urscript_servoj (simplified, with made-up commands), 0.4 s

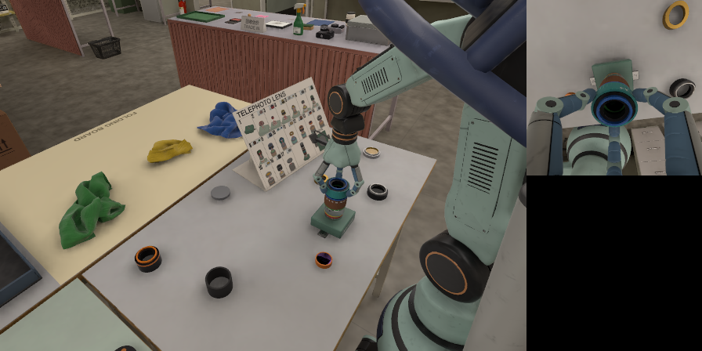R joints 25 -5 128 4 50 101, 289 -135 141, 0 0 -100, -62 -79 0, 58, tips 0 -37 146, 32 19 146, -32 18 146. Torso joints 270. Base. Camera 38 500 701, 49 -62 -62, -80 -60 -4
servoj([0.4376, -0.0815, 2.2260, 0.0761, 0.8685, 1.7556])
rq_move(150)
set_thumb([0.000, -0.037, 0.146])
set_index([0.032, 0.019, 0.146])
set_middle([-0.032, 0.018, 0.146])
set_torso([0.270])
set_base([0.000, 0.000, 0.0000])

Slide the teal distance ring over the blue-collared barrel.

servoj([0.4367, -0.0741, 2.2312, 0.0768, 0.8560, 1.7555])
rq_move(177)
set_thumb([0.000, -0.030, 0.144])
set_index([0.023, 0.013, 0.143])
set_middle([-0.021, 0.013, 0.143])
